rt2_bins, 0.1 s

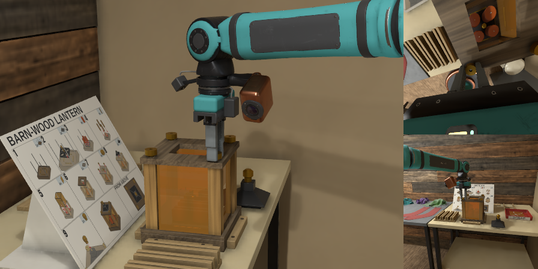R 595 -166 203, 0 0 -100, 5 -100 0, 23. Camera 160 847 518, 40 -88 -24, -91 -41 -2

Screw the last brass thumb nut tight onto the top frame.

0 128 128 128 128 129 133 167
